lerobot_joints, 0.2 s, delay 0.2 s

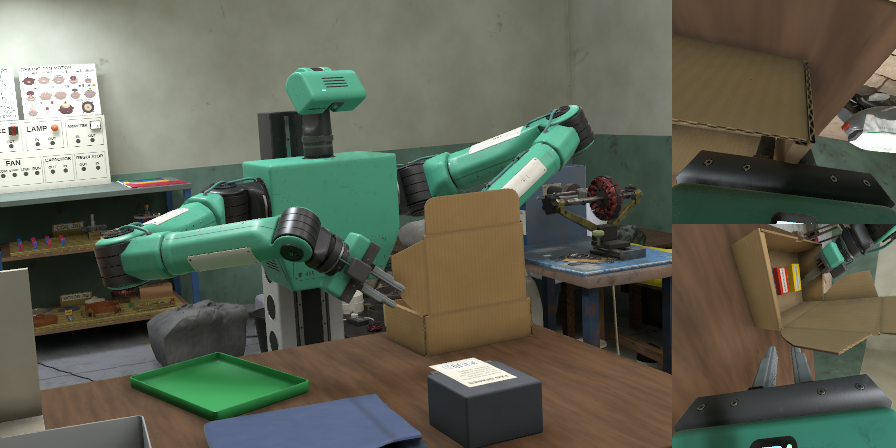R joints 83 47 -76 91 -56 60 -143, 652 -130 126, 6 80 -60, 0 60 80, 20. L joints 115 37 -125 119 68 -60 89, 587 158 20, 47 0 -88, 0 100 0, 20. Torso joints 473. Base. Camera 2002 -818 472, -91 40 -14, 41 91 -6
{"right_j1.pos": 82.6, "right_j2.pos": 47.0, "right_j3.pos": -76.4, "right_j4.pos": 90.7, "right_j5.pos": -56.1, "right_j6.pos": 60.3, "right_j7.pos": -143.3, "right_grip.pos": 18, "left_j1.pos": 114.9, "left_j2.pos": 36.6, "left_j3.pos": -124.6, "left_j4.pos": 118.6, "left_j5.pos": 68.0, "left_j6.pos": -59.8, "left_j7.pos": 88.6, "left_grip.pos": 18, "t1.pos": 473.0, "forward.pos": 0.0, "left.pos": 0.0, "turn_left.pos": 0.0}

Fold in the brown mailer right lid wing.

{"right_j1.pos": 91.0, "right_j2.pos": 50.1, "right_j3.pos": -85.2, "right_j4.pos": 109.4, "right_j5.pos": -81.8, "right_j6.pos": 49.9, "right_j7.pos": -115.5, "right_grip.pos": 18, "left_j1.pos": 113.6, "left_j2.pos": 36.2, "left_j3.pos": -125.5, "left_j4.pos": 118.7, "left_j5.pos": 64.0, "left_j6.pos": -59.6, "left_j7.pos": 91.1, "left_grip.pos": 18, "t1.pos": 472.2, "forward.pos": 0.0, "left.pos": 0.0, "turn_left.pos": 0.0}
